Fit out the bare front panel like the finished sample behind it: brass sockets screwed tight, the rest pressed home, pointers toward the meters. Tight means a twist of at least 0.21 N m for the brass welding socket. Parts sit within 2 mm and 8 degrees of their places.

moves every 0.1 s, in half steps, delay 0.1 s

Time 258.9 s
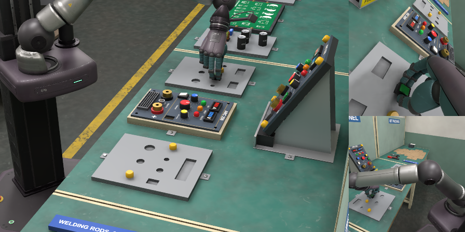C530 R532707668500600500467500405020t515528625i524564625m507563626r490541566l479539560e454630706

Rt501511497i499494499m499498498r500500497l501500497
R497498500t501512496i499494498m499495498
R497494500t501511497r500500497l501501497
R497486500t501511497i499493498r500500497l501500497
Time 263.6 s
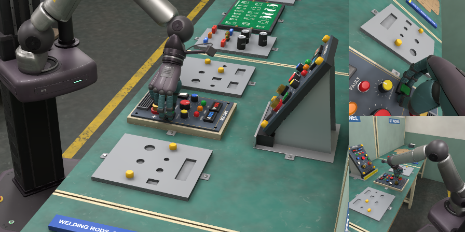C530 R494704601498600497464497407021t515529624i524565626m506566625r490542556l478541551e443614683

Rm500501500
Rt500497500m500499500
Rt500497500
Rt500497500
R499498501
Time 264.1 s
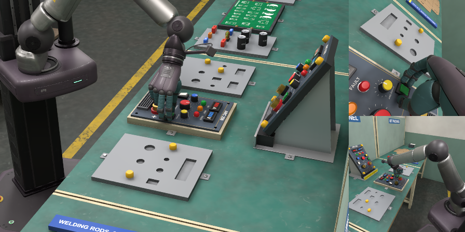C530 R494704601498600497464497407025t515526624i524567626m506567625r490542556l478541551e443614683

R499496501t500497501
R499494501
R497486500
R497476497500498500500t501500500i500502500m500501500r500500501l500500501
R497462489500488500500r500499502l500500503
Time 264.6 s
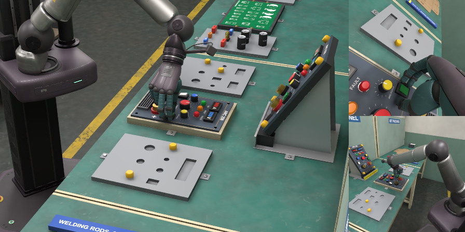C530 R494703602498600497464497407028t515524624i524567626m506567625r490542556l478541551e442613683

R498454476500472500500m500502500r500498506l500499503
R499460449501452499500r500500504l501498505
R501474424501432499500r500499503l501499504
R502486402503420500500r500500502l500500503
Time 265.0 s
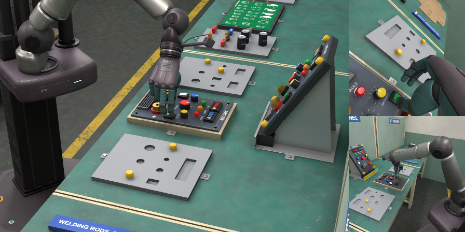C530 R494697595499600498485498401029t515524624i524569626m506569625r490541562l479539556e436609679

R505494394503412500500r500500502l500500502
R505496391501410499500r500500502l500500502
R505498391501410499500r500500502
R503504401500420497500r500500502
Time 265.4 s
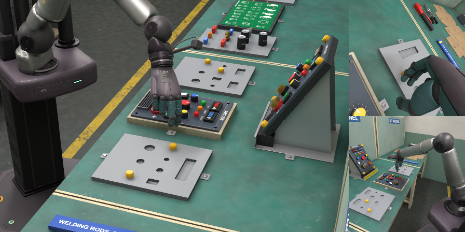C530 R495697579499600500533500406029t515525624i524569626m506569625r490541564l478539559e429607662

R502512416500432497500r500500502
R500518442500448497500
R498518465500462497500
R498514482
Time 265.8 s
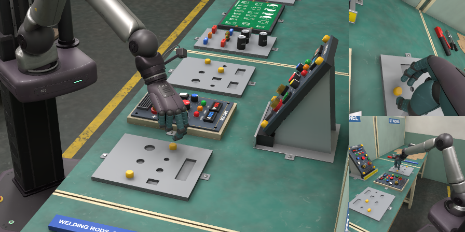C530 R496699567499600500561500421029t515525624i524569626m506569625r490541566l478540559e422610646

hold
R499502499
hold
hold
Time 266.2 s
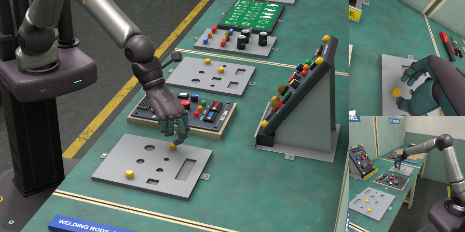C530 R496701566500600500565500424029t515525624i524569626m506569625r490541566l478540559e420611643

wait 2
R499514501
R499528501i500498499
R499538501t500505499i500496499m500498499r500500499
R497536500t500504500i500495500m500496500r500499500
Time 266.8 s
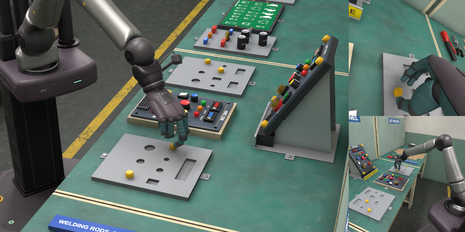C530 R496704567500600500565500424027t515525624i524567625m506568625r490541566l478540559e421612642

R497524500t500504500
R497514500t500503501i500496501m500497501
Rt500503500i500495500m500496500
R499504501t500504500i500494500m500495500
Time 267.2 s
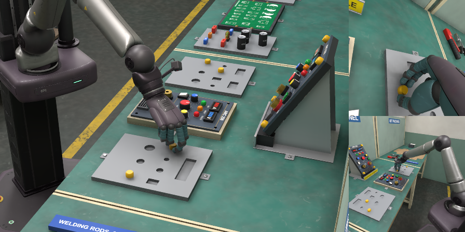C530 R496707567500600500565500424018t515530624i524562626m506564625r490540566l478540559e422613642

Rt500505500i500493500m500495500
Rt499500500i500499499m500495500
Rm500495500
R497500500t500505499i499495499m500499500
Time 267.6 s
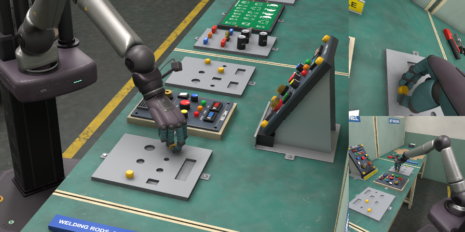C530 R496708567500600500565500424015t515530625i524560625m506559626r490540566l478540559e422613642

R497496500t501510498i499492499m500499499r500501498l501500499
R497488500500498500500t502515496i499491498m500497497r500500497l501500497
R499470501m500495497r500500497
R502450507500496500500r500500497
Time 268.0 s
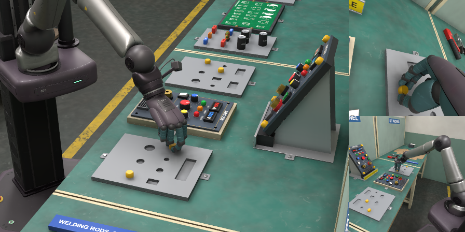C530 R496706567500600500565500424012t515532625i525558626m506559625r490540563l479540557e422612642

R518440528500492500500i498492497r500500497l500500498
R535440553500488500500r500500497l500500498
R556454578500482500500
R570470595500480500500r500501497l500501498
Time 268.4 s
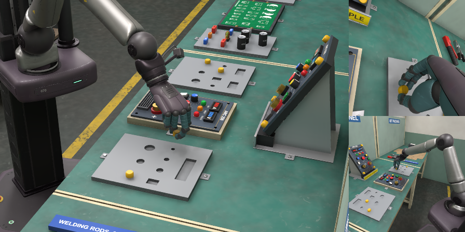C530 R501697573500600500569500428012t515532625i525558626m506559625r490540560l479540555e420609646

R575484604500480500500
R579494609501480499500
R579496609501480499500r500501498l500501498
R579498609501478499500
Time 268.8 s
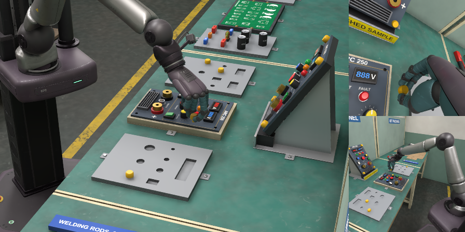C530 R513696590500600500577500436012t515532625i525558626m506559625r490541558l478541553e424608651

R579498609500478500500
R577498610500478500500r499501499
R577498610500478500500
R577500607500480500500
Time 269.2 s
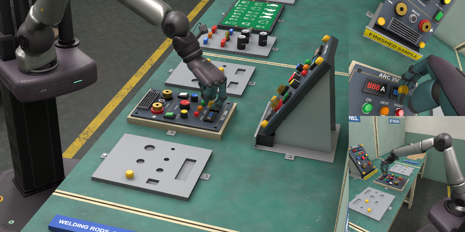C530 R525696605500600500583500445012t515532625i525558626m506559625r490542556l478542551e427609655

R567508595501482499500
R554518577501484499500
R534524549
R516528527
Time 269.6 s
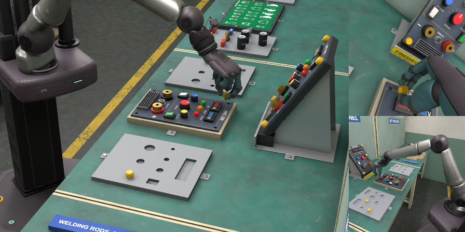C530 R535698619500600500588500453012t515532625i525558626m506559625r490542556l478542551e433611658

R505522513
hold
hold
Rt503513496i497491497r500501500
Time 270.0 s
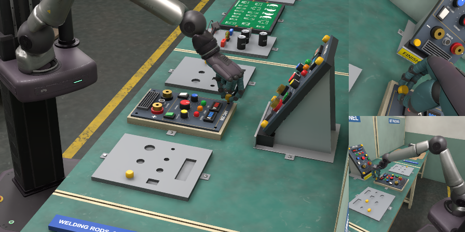C530 R537701622500600501589500455012t515532625i525558626m506559625r490542556l478542551e435612659

hold
hold
R499498499501500499500
R500500497504500498500
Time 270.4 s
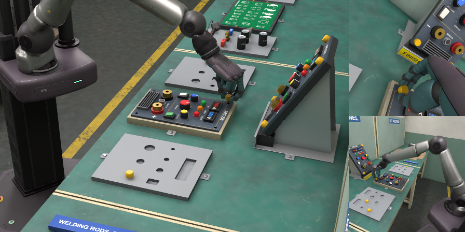C530 R537701622500600501589500455012t515532624i524559626m506559625r490543556l478542551e435612659

hold
R497504497
R497506500
R496508502
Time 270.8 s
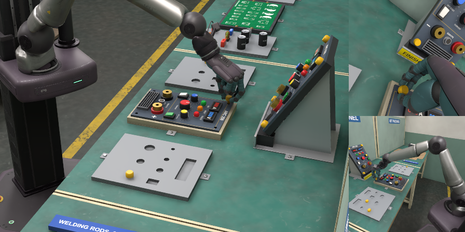C530 R537702621501600502589501455012t515532624i524559626m506559625r490543556l478542551e435613657

R497508500
R497508500
R497506500
hold
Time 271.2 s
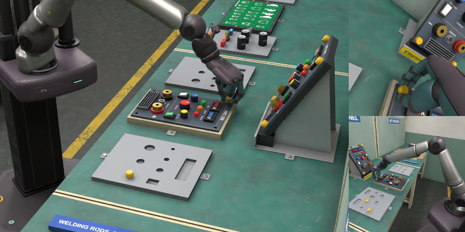C530 R537704621501600503589501455012t516532624i524559626m506559625r490543556l478542551e435613657

hold
hold
Rt501510498i499493498m500497499
Rt500503499i500498499m500499499
Rt500499500i500501500m500501500
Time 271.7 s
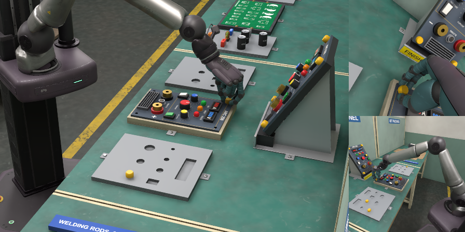C530 R537704621501600503589501455012t516531625i524559626m506559625r490543556l478542551e435613657

R499500501t500497500i499503500m500503500
Rt500495500i500505500m500505500
Rt500494500i500510499m500508500r500499502l500499501
R497498500t500498499i500507499m500505500r500498506l501498505
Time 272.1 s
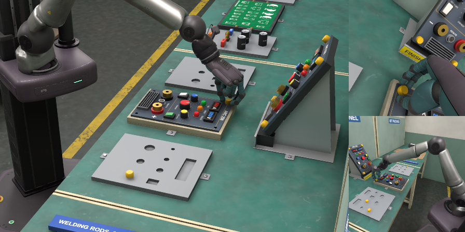C530 R537704621501600502589501455023t515526625i524565626m506564625r490542557l478541552e436613657

Ri499503500r500499504l500499504
Rt500501500l500499503
Ri500499500r500500502l500500502
R497496500
Rr500500502l501500502
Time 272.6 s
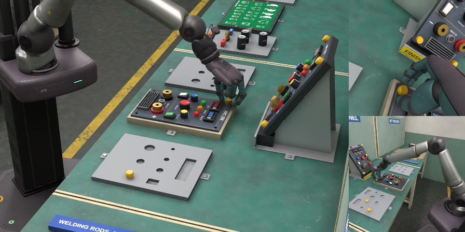C530 R537704621501600502589501455026t515526624i524567626m506567625r490541562l478540557e436613657

R497492500r500500502
R499486501r500500502l500500502
R497478506t500499500i500501500m500502501r500500502
R498470523500496500500l500500501
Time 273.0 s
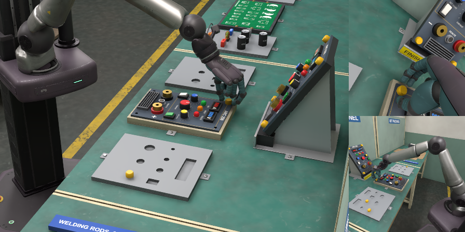C530 R537702621501600502589501455026t515526625i524568626m506567625r490541565l478540559e435613657

R498468548500492500500i500501500r500499501
R496474582499488499500r500499501
R495484609497486500500
R494492627497484500500
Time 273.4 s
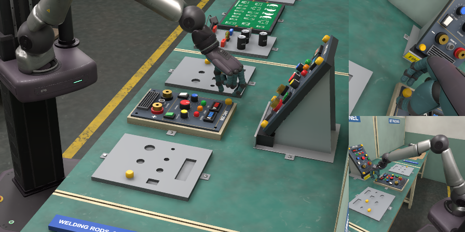C530 R537699629501600502591500458028t515525624i524568626m506569626r490540566l478540559e433611660

R495496636499484501500
R495498639500484500500
R495498639500482500500
R495498639499482501500
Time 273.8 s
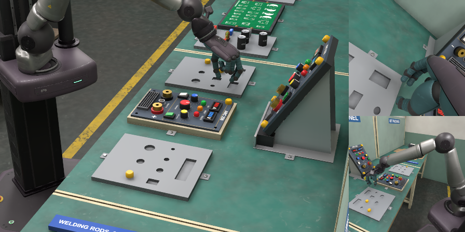C530 R537698653500600501595500468028t515525624i524568626m506569626r490540566l478540559e431606671

R495498636497482500500
R494500625497484500500
R494504605500488500500
R495508575500490500500
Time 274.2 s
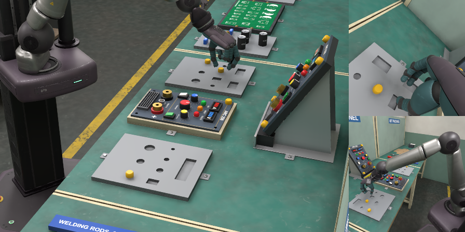C530 R536698674500600500597500477028t515525624i524568626m506569626r490540566l478540559e430605679

R495514548
R496512527
R497506511500498500500
hold
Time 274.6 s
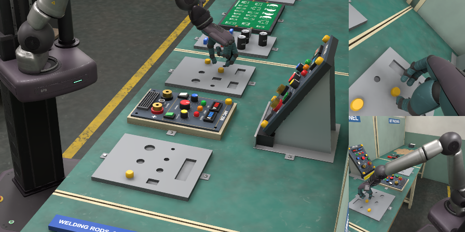C530 R536701680500600500598500479028t515525624i524568626m506569626r490540566l478540559e431605681

hold
R499498501
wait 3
R499514501
R500528500t500502500i500499500m500498500
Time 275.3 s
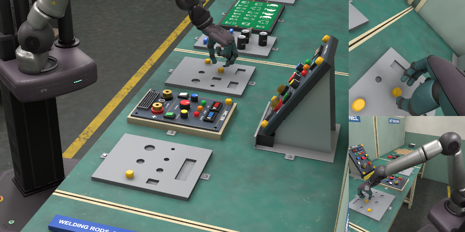C530 R536701680500600500598500479028t515525624i524568626m506569626r490540566l478540559e431605681

R499538501t500501500
R497534500t500505500i500494500m500494500
R497524500t500505500m500494500
R499514499t500505500i500494500m500494500
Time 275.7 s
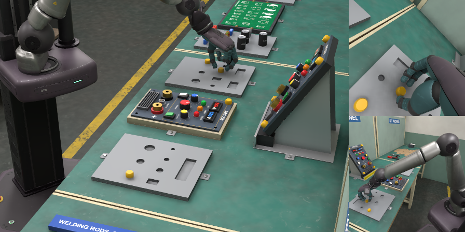C530 R536706680500600500598500480022t515528625i524565626m506565626r490540566l478540559e433607682

R499508499t500504500i500494500m500494500
R497504500t499504500i500494500m500494500
Rt499500500m500499499
Rt500506498i499498499m500498498
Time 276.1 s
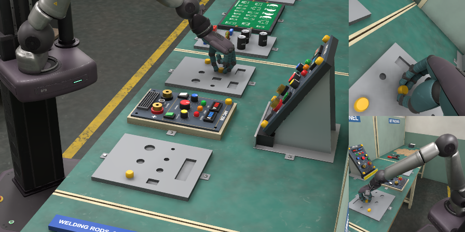C530 R536707680500600500598500479014t515530625i524560626m506559626r490540566l478540559e434607682

Rt501511496i499497498m500496497r500500497l501500498
Rt502514496i499496498m500495498
R497494500r500500497l501500497
R497486500i499494498r500500497
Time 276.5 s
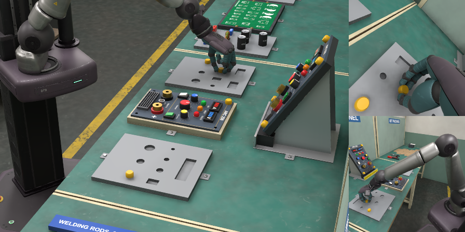C530 R536708680500600500598500479012t515532624i524560625m506559625r490540564l479540558e434607682

R496466499t501511497m499494498l501500498
R487448493r500500497l500500498
R463440475
R432444452r500501497l500500498
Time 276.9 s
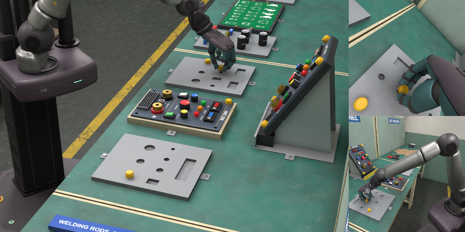C530 R536704680500600500598500479012t516532624i524559625m506559625r490540561l479540555e432606681

R405460434
R388476421r500501498l500501498
R378490417
R375496414r500501498
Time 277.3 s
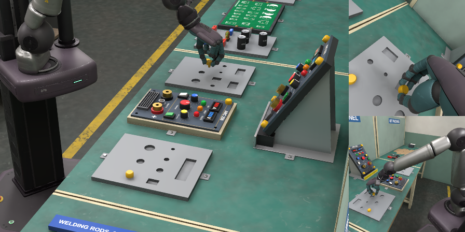C530 R521697669500600500598500479012t516532624i524559625m506559625r490541558l479540553e415599676

R373498412
R373500412r499501499l500501499
R372500411
R375500414
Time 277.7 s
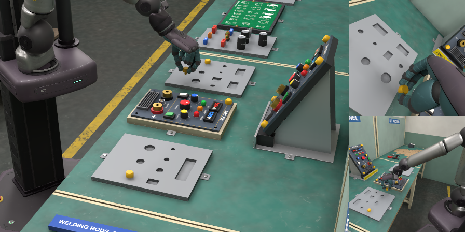C530 R501697655500600500598500479012t516532624i524559625m506559625r490542556l478541552e400595673

R389504422r500501499
R407512436
R438520458
R464526477
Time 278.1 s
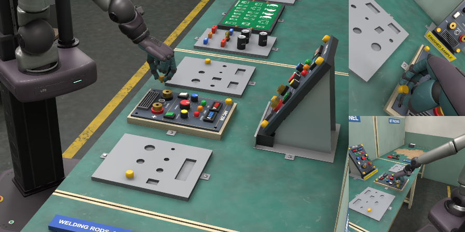C530 R485698643500600500598500479012t516532624i524559625m506559625r490543556l478542551e392594675

R483522489
hold
hold
hold
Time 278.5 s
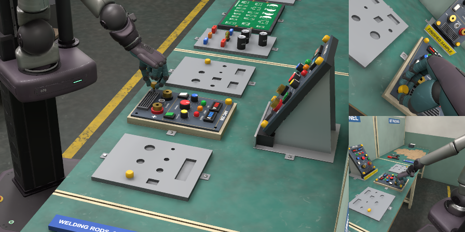C530 R482701641500600500598500479012t516532624i524559625m506559625r490543556l478542551e392594674

hold
R499500501496500496500
R497502503490500493500
R497504503
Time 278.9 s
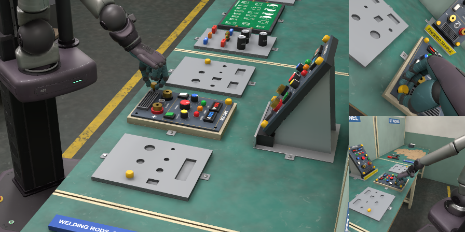C530 R482701641501600498598498480012t516532624i524559625m506559625r490543556l478542551e392594674

R499504501
R497506500
R497508500
R497510500
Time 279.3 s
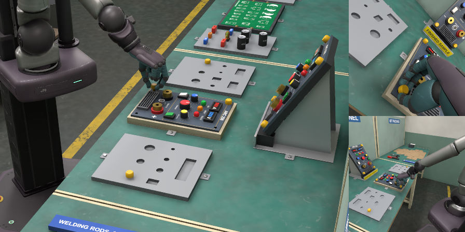C530 R482702641503600495598496479012t516532624i524559625m505559625r490543556l478542551e392594674

R499510501
hold
hold
hold
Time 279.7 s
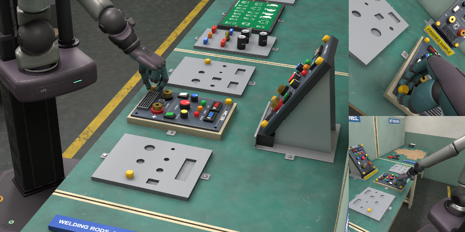C530 R482704641503600495598496479012t516532624i524559625m505559625r490543556l478542551e393594673

R497500500
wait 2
Rt500508498i498495499m501496499
Rt500503499i499498499m500499499
R499500499t500499500i500501500m500501500
Rt500497500i501503500m499503500
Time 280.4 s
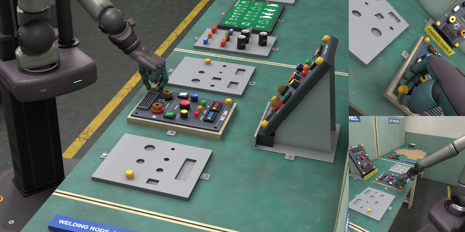C530 R482704641503600495598496480013t516531624i524560626m506559626r490543556l478542551e393594673

Rt500495500i500505500m500505500
Rt500494500i500508500m500508500r500500503l501498502
Rt500497500i499505500m501506500r500499503l501497503
Rr500498507l500499504
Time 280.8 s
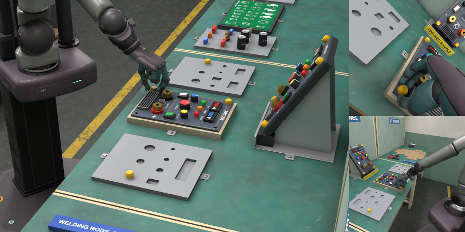C530 R482704641503600495598496480023t515527624i524565626m505565626r490542556l478541552e393594672

Rr500499504l500499503
hold
Rm500499500r500500502l501500502
R499496501l501500502
R499494501r500500502
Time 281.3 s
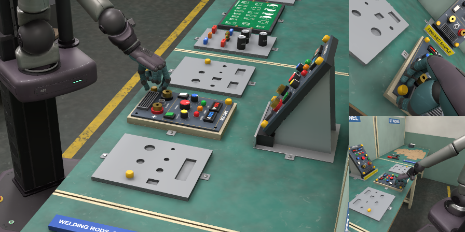C530 R482704641503600495598496479027t515526624i524568626m506568626r490541562l478539556e393594672

R497486500r500500502l500500502
R499476501t500499500i500501500m500502500r500500502
R507462513l500500502
R519454529
